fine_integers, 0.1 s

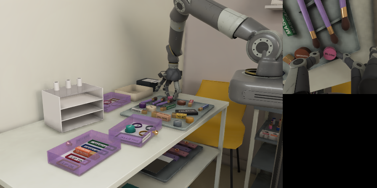R 532 -382 33, 3 -2 -100, 79 -61 3, 39, tips 0 -33 176, 30 121 160, 0 30 178, -30 122 159. Base. Camera 91 1086 460, 38 -88 -26, -92 -40 1
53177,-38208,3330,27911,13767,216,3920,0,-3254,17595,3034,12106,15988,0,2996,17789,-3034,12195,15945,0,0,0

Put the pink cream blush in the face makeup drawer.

53896,-37753,6346,27307,14878,91,2420,0,-2490,17367,3034,11319,16578,0,1893,17468,-3034,11370,16558,-7,0,0
